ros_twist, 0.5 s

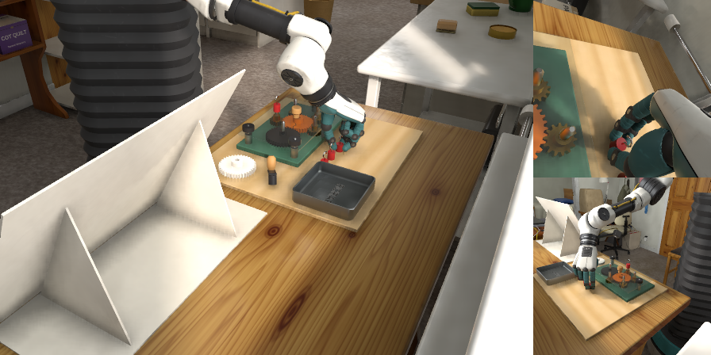R 492 -510 23, 0 0 -100, 96 27 0, 7, tips 16 35 124, 23 56 125, 6 58 125, -10 42 56, -22 42 51. Base. Camera 305 -1421 550, 3 83 -56, 100 -3 1

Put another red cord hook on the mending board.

twist: {linear: {x: -0.001, y: 0.000, z: 0.001}, angular: {x: 0.00, y: 0.00, z: 0.00}}
gripper: {position: 0.016}
thumb: {thumb_x: -0.003, thumb_y: -0.044, thumb_z: 0.013}
index: {index_x: 0.004, index_y: 0.028, index_z: 0.006}
middle: {middle_x: 0.000, middle_y: 0.029, middle_z: 0.008}
ring: {ring_x: 0.001, ring_y: -0.001, ring_z: -0.001}
little: {little_x: 0.000, little_y: 0.000, little_z: 0.000}
cmd_vel: {linear: {x: 0.000, y: 0.000}, angular: {z: 0.000}}
